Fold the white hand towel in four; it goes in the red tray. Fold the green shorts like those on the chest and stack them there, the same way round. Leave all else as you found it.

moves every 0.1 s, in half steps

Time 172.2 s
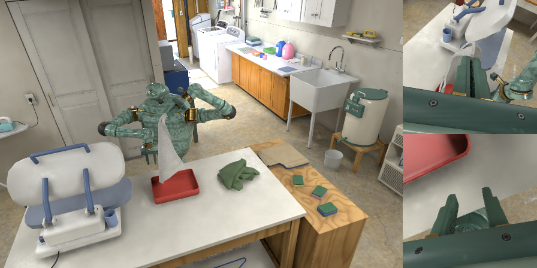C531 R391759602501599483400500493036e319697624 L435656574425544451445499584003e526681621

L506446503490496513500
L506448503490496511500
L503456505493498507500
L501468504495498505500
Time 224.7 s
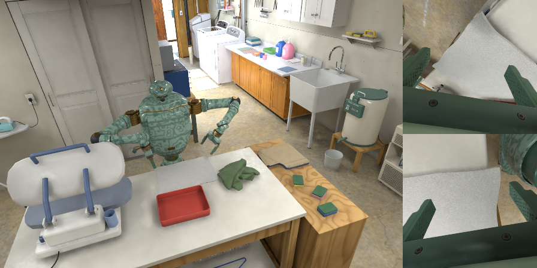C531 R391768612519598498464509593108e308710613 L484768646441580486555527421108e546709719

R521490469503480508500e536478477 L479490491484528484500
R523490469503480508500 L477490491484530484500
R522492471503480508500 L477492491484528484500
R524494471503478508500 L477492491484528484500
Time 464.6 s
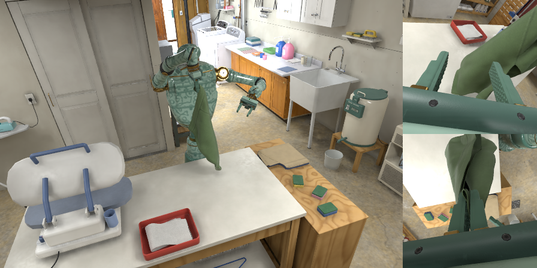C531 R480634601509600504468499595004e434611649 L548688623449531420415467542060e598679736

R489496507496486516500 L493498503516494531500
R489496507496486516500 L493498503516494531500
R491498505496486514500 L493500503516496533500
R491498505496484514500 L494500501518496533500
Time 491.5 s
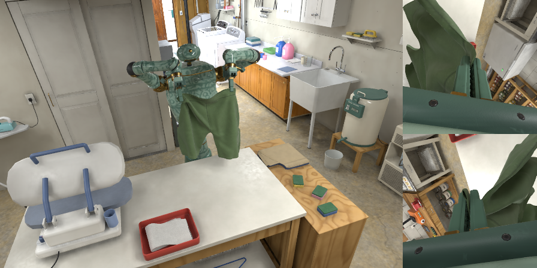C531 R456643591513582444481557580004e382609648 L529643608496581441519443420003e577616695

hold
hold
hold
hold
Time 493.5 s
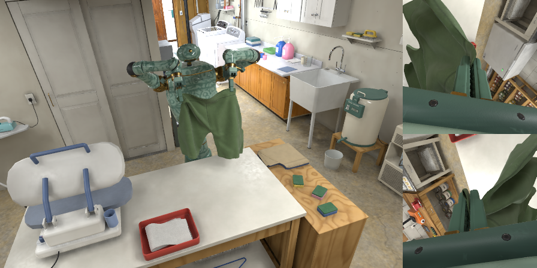C531 R456643591513582444481557580004e382609648 L529643608496581441519443420003e577616695

hold
hold
hold
hold
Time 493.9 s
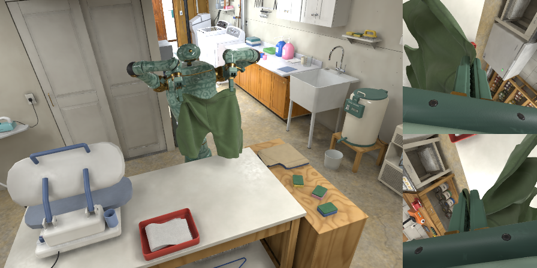C531 R456643591513582444481557580004e382609648 L529643608496581441519443420003e577616695

hold
hold
hold
hold
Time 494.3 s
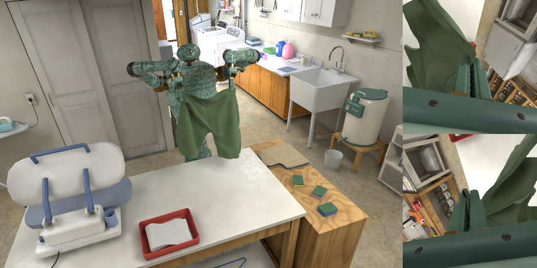C531 R456643591513582444481557580004e382609648 L529643608496581441519443420003e577616695

hold
hold
hold
hold
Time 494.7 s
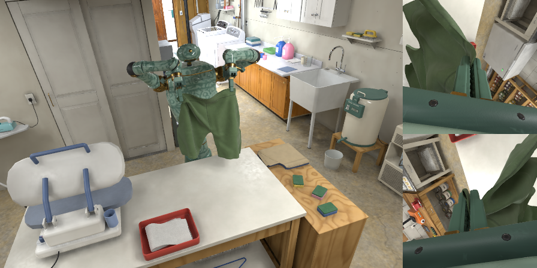C531 R456643591513582444481557580004e382609648 L529643608496581441519443420003e577616695

hold
hold
hold
hold
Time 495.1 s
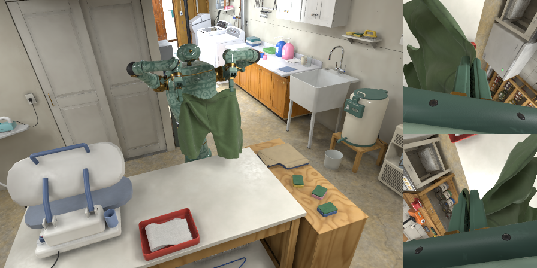C531 R456643591513582444481557580004e382609648 L529643608496581441519443420003e577616695

hold
hold
hold
hold
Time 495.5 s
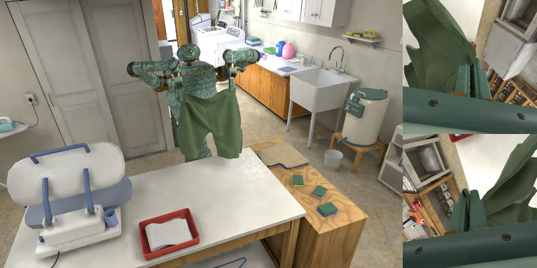C531 R456643591513582444481557580004e382609648 L529643608496581441519443420003e577616695

hold
hold
hold
hold
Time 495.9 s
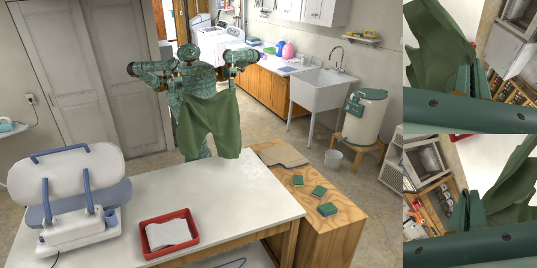C531 R456643591513582444481557580004e382609648 L529643608496581441519443420003e577616695

hold
hold
hold
hold
hold
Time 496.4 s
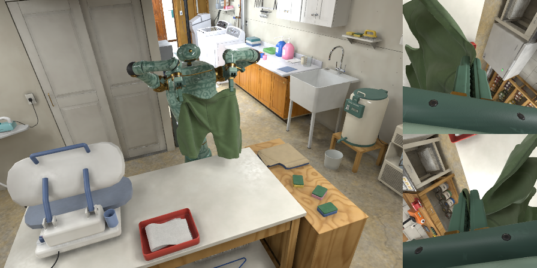C531 R456643591513582444481557580004e382609648 L529643608496581441519443420003e577616695

hold
hold
hold
hold
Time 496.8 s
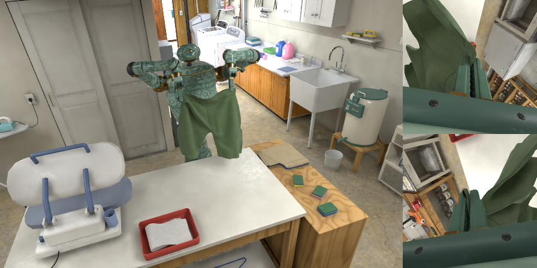C531 R456643591513582444481557580004e382609648 L529643608496581441519443420003e577616695

hold
hold
hold
hold
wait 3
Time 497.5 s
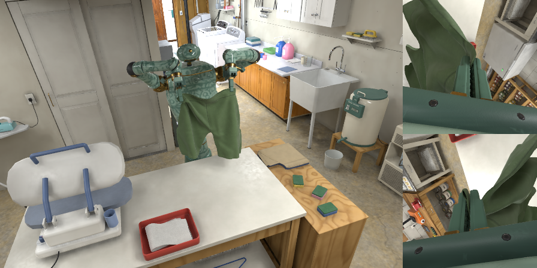C531 R456643591513582444481557580004e382609648 L529643608496581441519443420003e577616695

hold
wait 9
R501496492498502502500 L501496492498500498500
R505492479496504501500 L505492480494500497500
R507488465494504501500 L511488467492500497500
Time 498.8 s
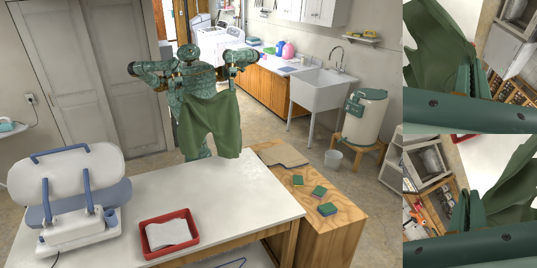C531 R456643589512581443482558579004e384608648 L530643606497580440518441421003e576616694

R510486455490504503500 L514486456490500499500
R511486449490504503500 L513484453490500497500
R511486449490506503500 L515482454488498496500
R509484451490506503500 L513482453488498496500
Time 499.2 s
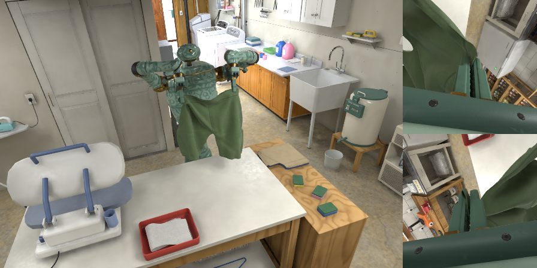C531 R459640579509578438483562576004e391608646 L532640598498577436517437424003e573617690

R509482451488504502500 L513482453488500496500
R511482451488504502500 L512482455488500496500
R511484451488504502500 L514484456488498496500
R511484451490506503500 L515482454488498496500
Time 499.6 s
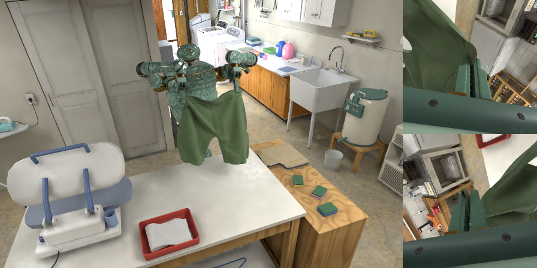C531 R461637567504573432484568572004e399609644 L536637586501571430516431430003e570619685

R511484451490506503500 L515482454488500496500
R511482451487504504500 L513482453488500496500
R509482451487504504500 L512482455488498498500
R509482451488504502500 L512482455488498498500
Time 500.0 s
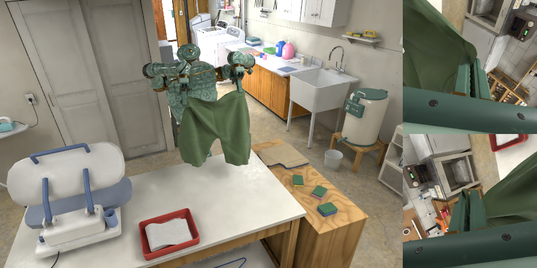C531 R463634556500568427484573567004e409611642 L539634576503566425515426435003e565621680

R511484453490504503500 L512482455488500496500
R510486461492504503500 L511486463490500497500
R506488471492504501500 L508490475492500497500
R502492486 L503492490
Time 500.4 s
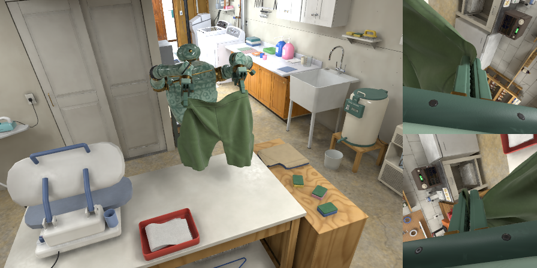C531 R465631547497564423485576563004e419615640 L541632568504562422514422439003e560622676

L500494500
hold
hold
hold
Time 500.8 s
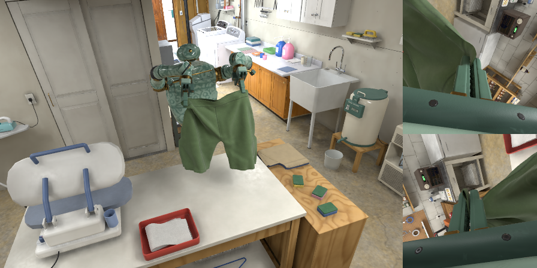C531 R465631547496563422486577563004e419616640 L541631567504561421514421440003e560622676

hold
L500498502
hold
hold
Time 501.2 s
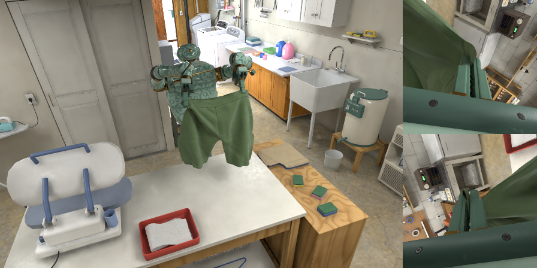C531 R465631547496563422486577563004e419616640 L541631567504561421514421440003e560622676

hold
hold
hold
hold
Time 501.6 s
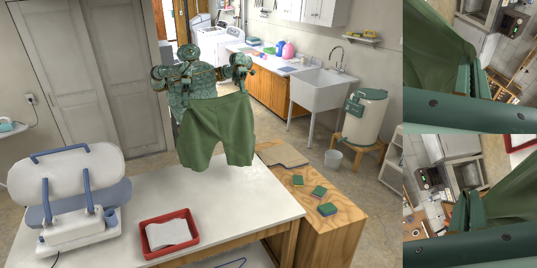C531 R465631547496563422486577563004e419616640 L541631567504561421514421440003e560622676

hold
hold
hold
hold
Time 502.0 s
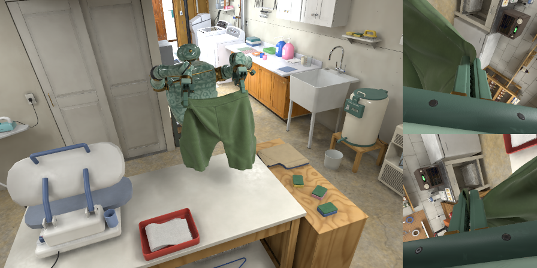C531 R465631547496563422486577563004e419616640 L541631567504561421514421440003e560622676

hold
hold
hold
hold
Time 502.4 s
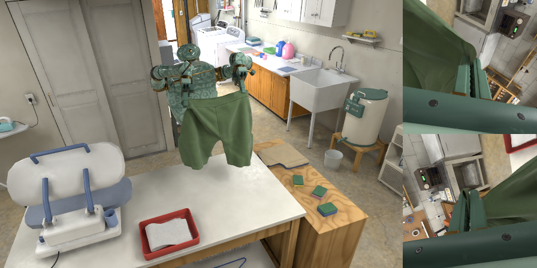C531 R465631547496563422486577563004e419616640 L541631567504561421514421440003e560622676

hold
hold
hold
hold
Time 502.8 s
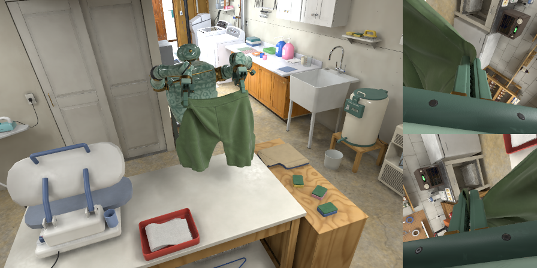C531 R465631547496563422486577563004e419616640 L541631567504561421514421440003e560622676

hold
hold
hold
hold
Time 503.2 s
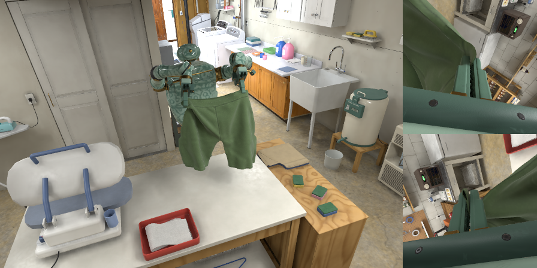C531 R465631547496563422486577563004e419616640 L541631567504561421514421440003e560622676

hold
hold
hold
hold
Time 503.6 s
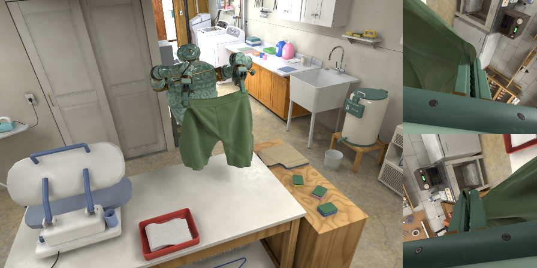C531 R465631547496563422486577563004e419616640 L541631567504561421514421440003e560622676

hold
hold
hold
hold
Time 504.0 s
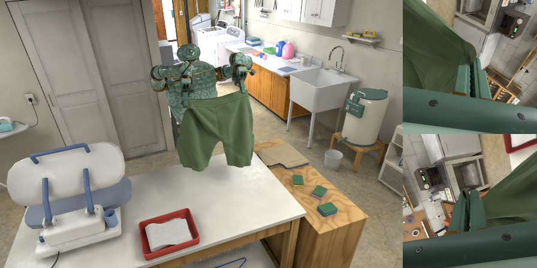C531 R465631547496563422486577563004e419616640 L541631567504561421514421440003e560622676

hold
hold
hold
hold
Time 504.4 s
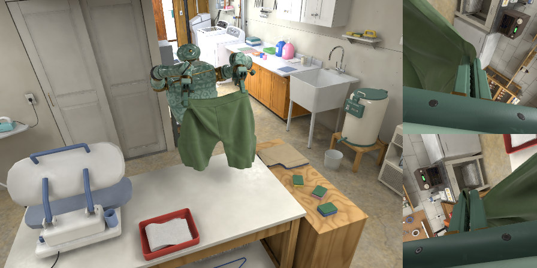C531 R465631547496563422486577563004e419616640 L541631567504561421514421440003e560622676

hold
hold
Le501508496
L498496502498500500500e502526486
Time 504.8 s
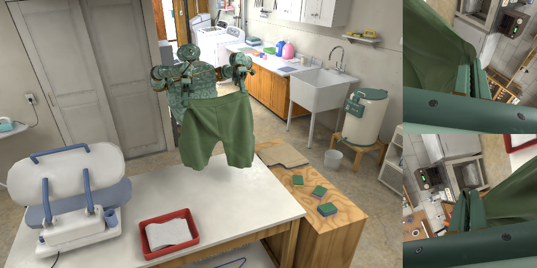C531 R465631547496563422486577563004e419616640 L541631567504561421514421440003e560623675

Le503540482
Le499544480
Le493544477
L500496500e487542478
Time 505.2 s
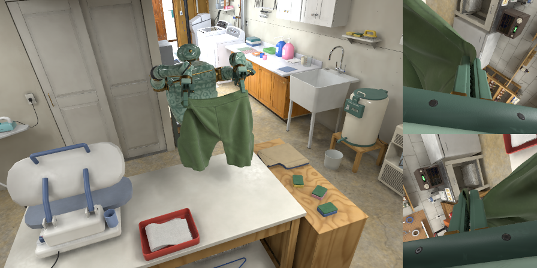C531 R465631547496563422486577563004e419616640 L541631567504561421514421440003e559632671

Le483544479
L498496502e479540479
Le473542478
Le471538480
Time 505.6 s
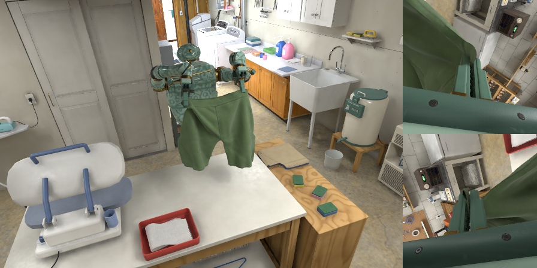C531 R465631547496563422486577563004e419616640 L541631567504561421514422440003e555640666

L500498502e465536479
R500498502e498502500 L500496502496500497500e462532480
Le458528482
Re498500500 L500494500498498500500e454522483
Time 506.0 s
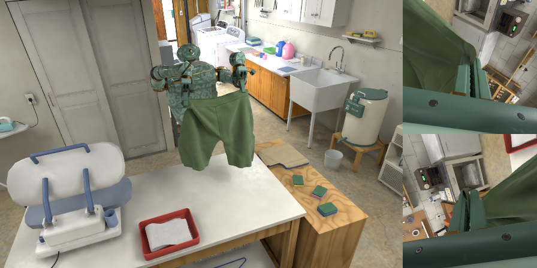C531 R465631547496563422486577563004e419616640 L541631567504561421513421440003e549646663

L500496502e436524479
L498500502e440520483
Le451510489
Le459506492
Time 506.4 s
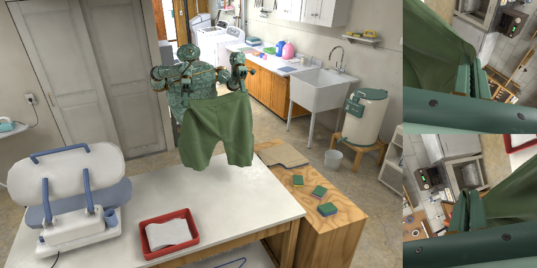C531 R465631547496563422486577563004e419616640 L541631567504561421514422440003e537650659

hold
hold
hold
hold
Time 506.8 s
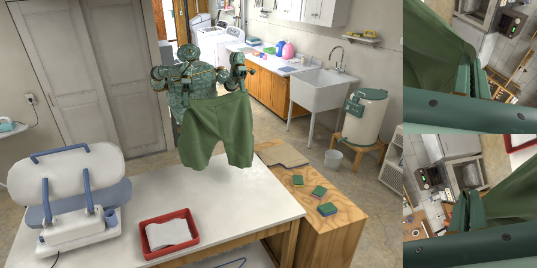C531 R465631547496563422486577563004e419616640 L541631567505561421514421440003e534650659

L500498502
hold
R500500502 L500500502
R500510502e498508500 L500508502e486512496
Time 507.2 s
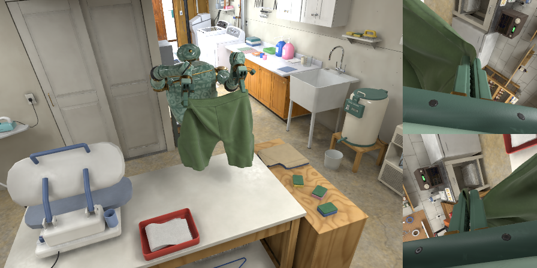C531 R465631547496563422486577563004e419616640 L541631567505561421514421440003e534651659

R500524502e498520500 L500522502e480526495
R500536500e498532498 L498536500e481540493
R498544500e495538495 L500544500e481548493
R500552500e491542495 L500554500e479558491
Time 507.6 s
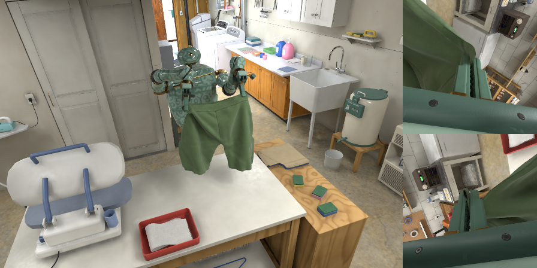C531 R465639547496563422486577563004e419622640 L541639567504561421514421440003e530658658

R500554502500500500500e489544492 L502556502e481560491
R500544502e493540493 L500544502e485548492
R500538502e495536495 L500538502e487540494
R500536502e494534497 L500536502e487540492
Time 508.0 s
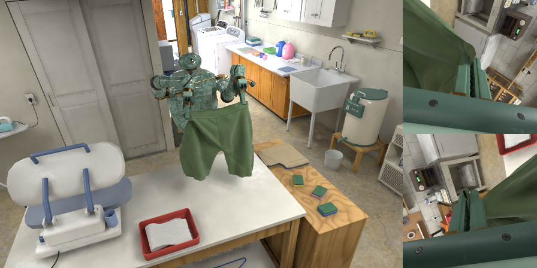C531 R466649546496563423485576563004e417631638 L541650567504561421514421440003e526670656

R500538502e495536495 L500538502e487542492
R500540502e493536495 L500538502e487542492
R498538500e495534495 L500536502e487540492
R498536502e495534495 L500536502e487540492
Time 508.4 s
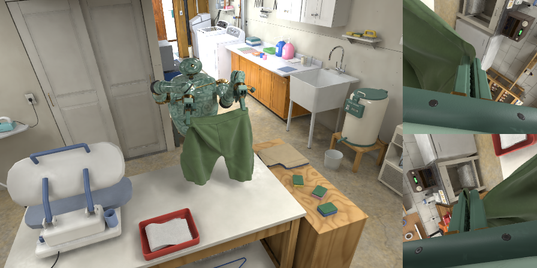C531 R466657546496563422485576563004e416638637 L542657567504561421514422440003e524679654

R500538502e493536495 L500538502e485542492
R500538502e493538493 L500540502e483542492
R500536502e493536493 L500536502e483540492
R499536504e493534495 L498538502e481540491
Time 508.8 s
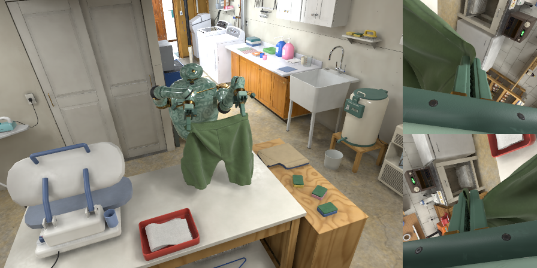C531 R465667546496563422485576563004e414646636 L542667567504561421514421440003e520688652

R499536504e493534495 L499536504e477538491
R499530504e495534495 L499528504e479532491
R499516504e496524497 L499518504e487522494
Re498510502 L499504506
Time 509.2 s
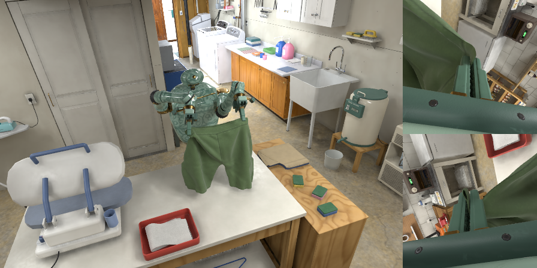C531 R465674546496563423485576563004e413653635 L541674567504562421514422439003e516695651

L499496506498500500500
hold
R500500502
hold
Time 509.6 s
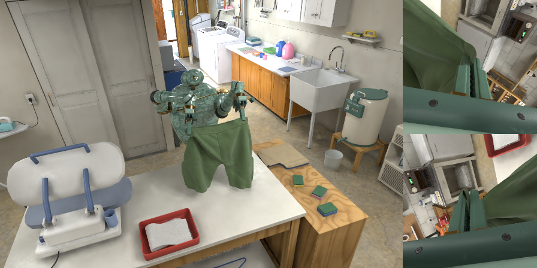C531 R465673547496563422485576563004e413653635 L541673567504561421514421440003e516695651

hold
hold
hold
hold
